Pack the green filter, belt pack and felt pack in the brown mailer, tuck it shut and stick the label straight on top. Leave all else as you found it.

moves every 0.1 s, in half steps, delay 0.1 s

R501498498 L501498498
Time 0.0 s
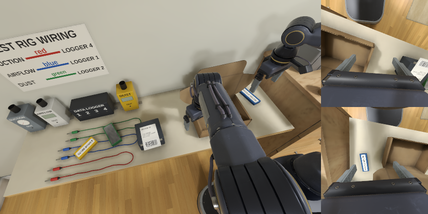C555 R597627362500600500410500456110e658561312 L526643329500600500410500456110e526562254

B500504498
B499515494
B498530488
R495498494 B497544483
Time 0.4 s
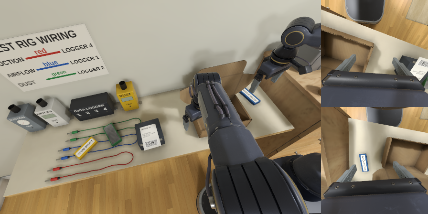C555 R596628360500600500410500457110e656561311 L524643328500600500410500457110e524562253

B496554480
B496561476
L499500498 B496562476
B496560476
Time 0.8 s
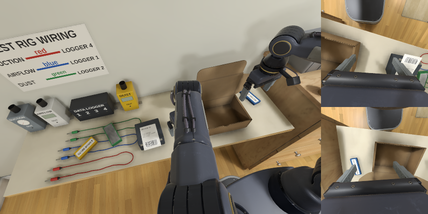C555 R582627349500600500407500463110e641561298 L509643321500600500407500462110e506562247

B496554479
B497542484
B498529489
B499514494
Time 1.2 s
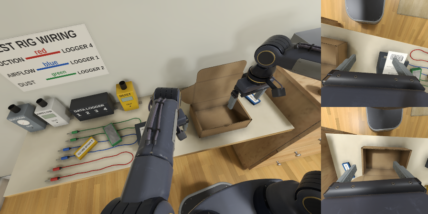C555 R569627340500600500405500468110e625561285 L495643317500600500405500468110e487562243

hold
hold
hold
hold
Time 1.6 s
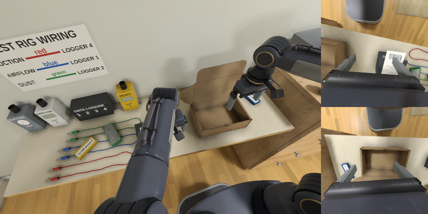C555 R569628340500600500405500468110e622561283 L494643317500600500405500468110e484562242

hold
hold
R525508520507498504460 L473500507500496500468
R552520542515494506460 L442504514498490499500
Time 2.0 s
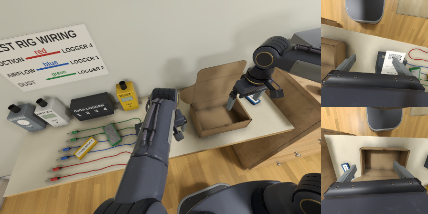C555 R569628340500600500405500468110e622561283 L494643317500600500405500468110e484562242

R579530565524492511460 L410506524497486497500
R594536577528490512464 L392508529497484497500
R605538584530492513500 L381508530499482498500
R605538584530492513500 L381510530500484500500
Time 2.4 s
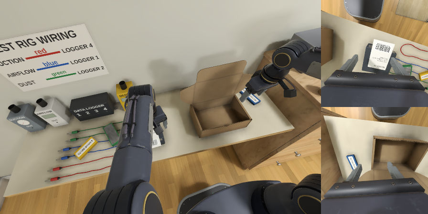C555 R585634354492598516407498462069e628561278 L474644322502600498409501459090e481564247

R602536588532492511500 L381512530500484500500
R595534590533494509500 L381516530499486502500
R572528581529496508500 L382520528501488502500
R548518566523498507500 L382524526503488503500
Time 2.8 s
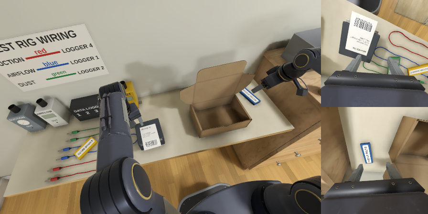C555 R605642372483592535409499458069e630562278 L450647328503600497414501449078e475569256

R522508538513498504500 L383528524503490503500
R506500514506500502500 L385532523503490503500
R500498500 L408530517503492503500
L432524512503494505500
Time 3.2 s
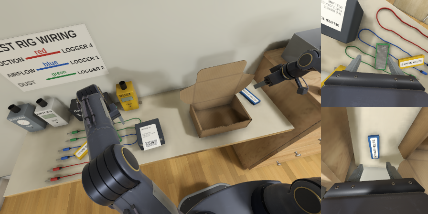C555 R609644379480588542410500457069e631563282 L426653333502600499418501443078e467579266

L467512507
hold
L501498498
hold
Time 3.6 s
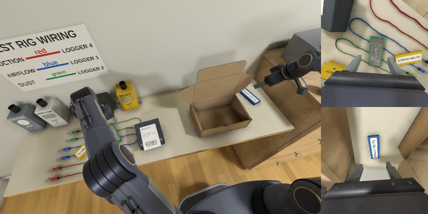C555 R609644379480588542410500457069e631563282 L420656334500600500419500442078e463585270

L501498498
hold
hold
R499498498
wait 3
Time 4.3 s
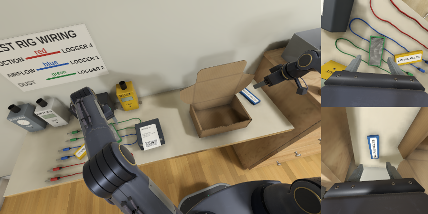C555 R609644379480588542410500457069e630563282 L420656334500600500419500442078e463585270

L497508495
L493524494
L493554494501500498500
L497574497501502498500
L501568498
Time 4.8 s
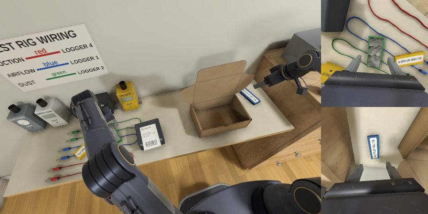C555 R609644379480588542410500457069e630563282 L419661333500600500419500442078e462586270

L502544499
L501520498
L501508498
hold
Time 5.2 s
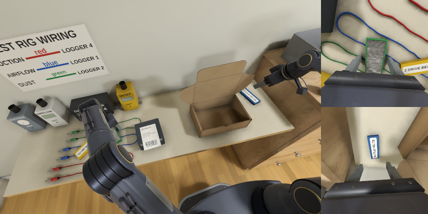C555 R609644379480588542410500457069e630563282 L419672333501600500418501442078e460589272

hold
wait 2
L501496498
hold
hold
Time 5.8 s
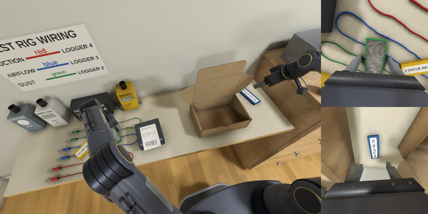C555 R609644379480588542410500457069e630563282 L419672333500600500418501442078e460588272

hold
L501498498500500500460
L501498498500500500460
L501498498500500500460
hold
L501498498500500500460
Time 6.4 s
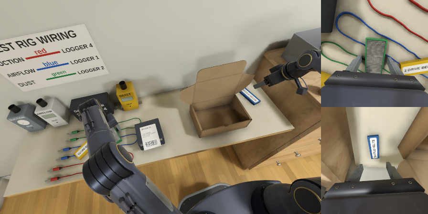C555 R609644379480588542410500457069e630563282 L419672333500600500418500442068e460588271

L501498498500500500460
L501498498500500500490
L502498499500500500490
L502486499500502500490
L502464499500508500500
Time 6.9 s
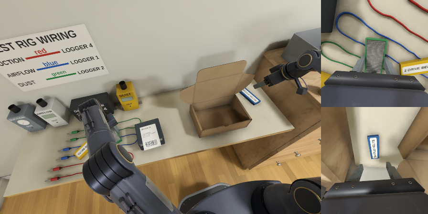C555 R609644379480588542410500457069e630563282 L419672333501600500418500442053e460588271

L511442499500518500500
L528430498501530498500
L546428499501538498500
L565438498500540500500
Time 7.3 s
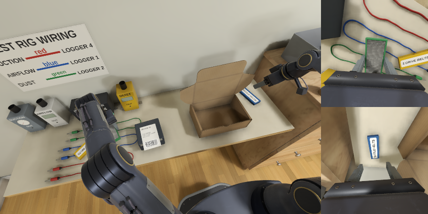C555 R609644379480588542410500457069e630563282 L421662333501600500412501453053e462585269

L584446499501542502500
L596454499501540502500
L606460501501540502500
L610466501499540502500
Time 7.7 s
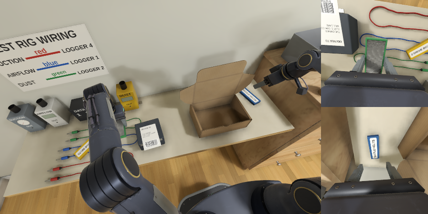C555 R609644379480588542410500457069e630563282 L437650334500600501402500480053e469576263

R501498498 L616470502499540502500
L615476500501540502500
L616480502501540502500
L616482502501540504500
